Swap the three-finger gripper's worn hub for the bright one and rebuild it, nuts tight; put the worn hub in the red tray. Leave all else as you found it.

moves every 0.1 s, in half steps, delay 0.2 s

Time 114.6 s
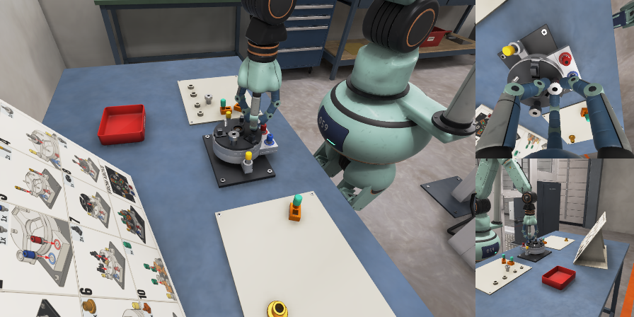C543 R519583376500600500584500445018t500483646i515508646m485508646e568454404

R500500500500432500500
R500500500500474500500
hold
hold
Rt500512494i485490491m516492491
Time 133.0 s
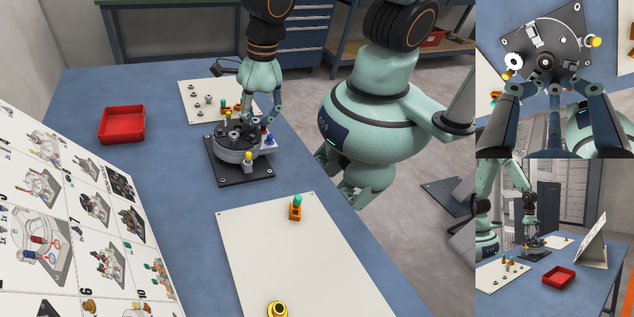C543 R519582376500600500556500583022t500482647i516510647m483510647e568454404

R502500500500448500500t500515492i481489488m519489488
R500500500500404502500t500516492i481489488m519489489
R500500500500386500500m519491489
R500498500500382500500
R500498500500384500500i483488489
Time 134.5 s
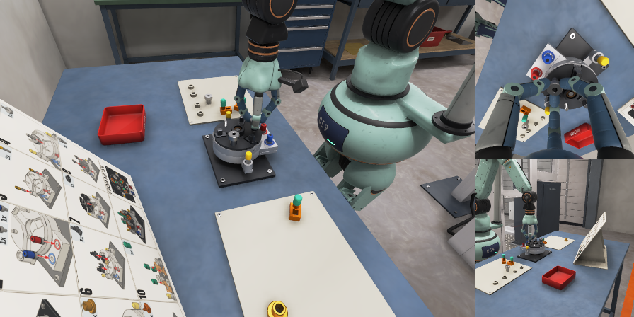C543 R519582376500600500415500447019t500483646i515509646m484508646e568453404

R498498500500384500500
R498498500500382500500
R500498500500382500500
R500498500500382500500
R498498500500380500500
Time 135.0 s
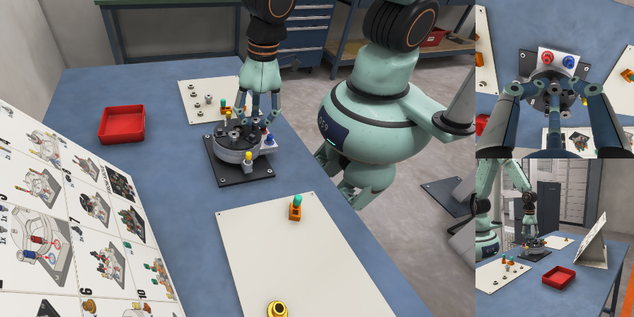C543 R519582376500600500509500400019t500483646i515509646m484508646e568454404

R498498500500382500500
R500498500500384500500
R500498500500382500500
R500498500500388500500
R500498498500430502500
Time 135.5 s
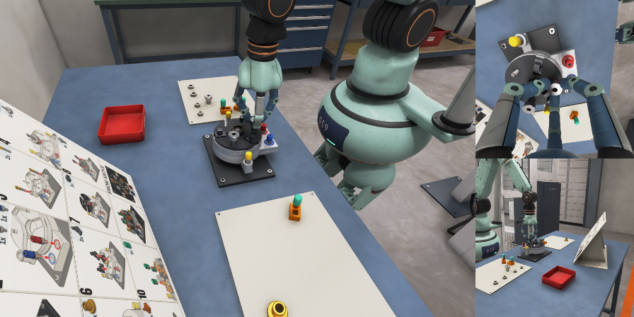C543 R519582376500600500593500464019t500483646i515509646m484509646e568454404

hold
R500498500500496500500
hold
hold
hold
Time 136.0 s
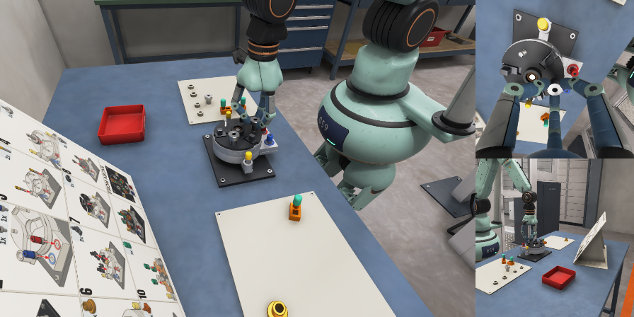C543 R519582376500600500600500506019t500483646i515509646m485509646e568453404

hold
hold
Ri483487489m519492490
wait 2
R500498500500502500500t500508497i491494495m509495496
Rt500501500i499500500m500499500
R500498500500502500500t500498500i501502500m498501500
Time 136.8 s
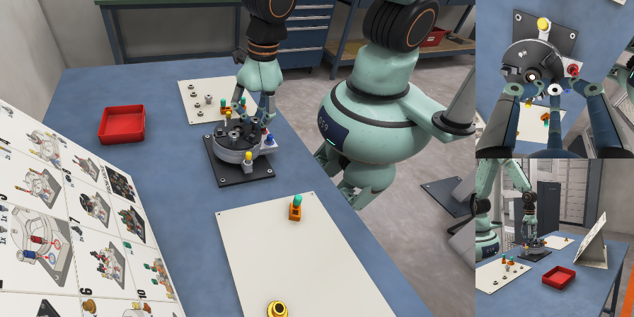C543 R519582376500600500600500505019t500483646i515508646m485509646e568453404

R500498500500512500500t500496500i503502500m496502500
R500498500500552500500
R500500500500594500500
R500500500500614500500t500498500i501501500m499500500
R500500500500618500500i502501500
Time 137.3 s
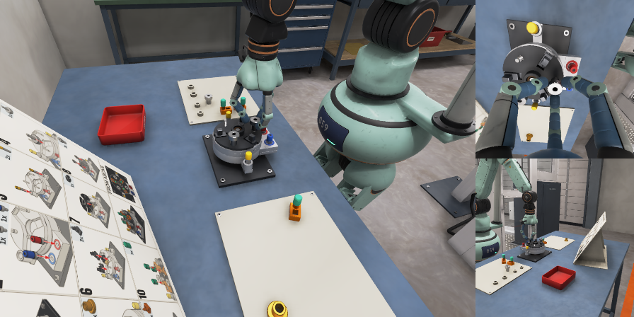C543 R519582376500600500597500478027t500479646i518510646m481511646e568453404

R500500500500618500500t500498500m499500500
R500500500500616500500m499501500
R500500500500618500500
R500500498500618500500
R500500500500618500500
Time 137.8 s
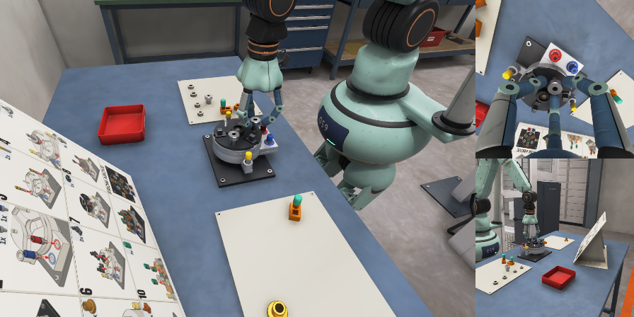C543 R519582376500600500524500403031t500477646i520511646m480511646e568453404

R500500500500620500500
R500500500498616500500
R500500500498616500500
R500500500500618500500
R500500500500618500500
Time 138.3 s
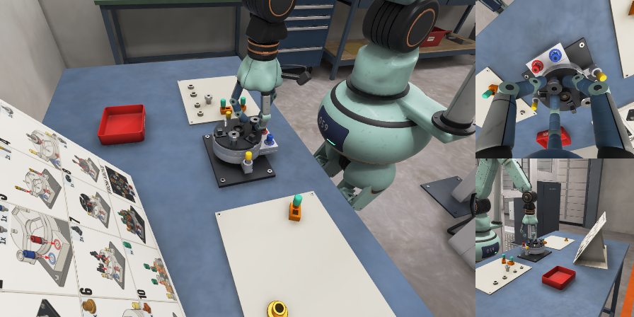C543 R519582376500600500423500436031t500476646i520511646m479512646e568453404

R500500500500618500500
R500500500500618500500
R500500500500618500500
R500500500500616500500
R500500500500616500500
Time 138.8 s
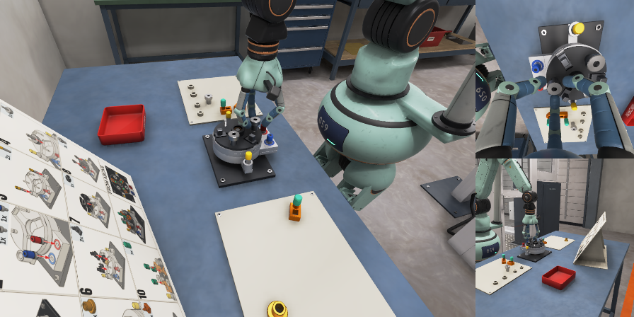C543 R519582376500600500409500541031t500476646i520511646m479512646e568453404

R500500500500620500500
R502500500500620500500
R502500500500618500500
R500500500500618500500
R500500500500612500500
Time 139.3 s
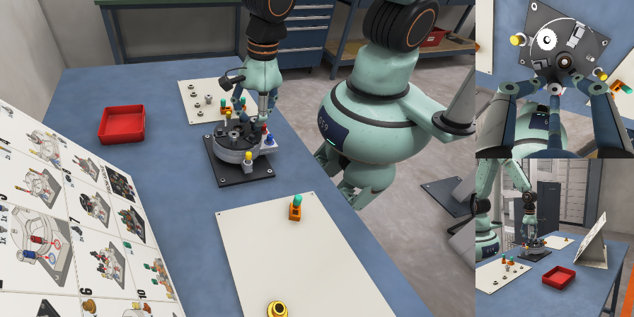C543 R519582376500600500495500600031t500476646i520511646m479512646e568453404

R500500500500570500500
hold
hold
R500500500502500500500
hold
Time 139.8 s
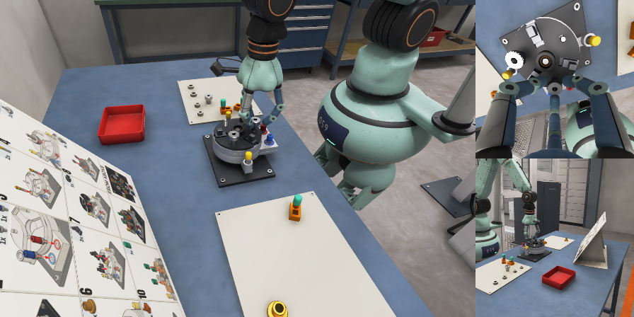C543 R519582376500600500556500583031t500476646i520511646m479512646e568453404

hold
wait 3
R500502500
hold
hold
hold
